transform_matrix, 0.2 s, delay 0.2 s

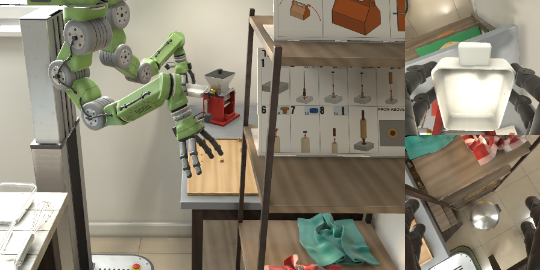R 453 -402 220, 44 -24 -87, -45 -89 2, 126, tips 18 -74 147, 18 74 147, -18 74 147, -18 -74 147. L 365 592 128, 19 5 -98, 32 94 11, 85, tips 19 52 147, 18 -49 147, -18 -50 147, -18 52 147. Base. Camera 439 -1691 869, 0 92 -40, 100 0 2
right matrix: 0.778 -0.451 0.438 0.453 -0.383 -0.892 -0.239 -0.402 0.499 0.019 -0.867 0.220; gripper: 0.126; thumb: 0.018 -0.074 0.147; index: 0.018 0.074 0.147; middle: -0.018 0.074 0.147; ring: -0.018 -0.074 0.147
left matrix: -0.927 0.323 0.193 0.365 0.338 0.939 0.054 0.592 -0.164 0.115 -0.980 0.128; gripper: 0.085; thumb: 0.019 0.052 0.147; index: 0.018 -0.049 0.147; middle: -0.018 -0.050 0.147; ring: -0.018 0.052 0.147
base: 0.000 0.000 0.000

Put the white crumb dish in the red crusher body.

right matrix: 0.778 -0.451 0.437 0.453 -0.383 -0.892 -0.241 -0.401 0.499 0.020 -0.866 0.220
left matrix: -0.848 0.507 0.154 0.377 0.500 0.862 -0.083 0.611 -0.175 0.006 -0.985 0.051; gripper: 0.070; thumb: 0.019 0.031 0.146; index: 0.018 -0.015 0.142; middle: -0.018 -0.014 0.142; ring: -0.018 0.013 0.142
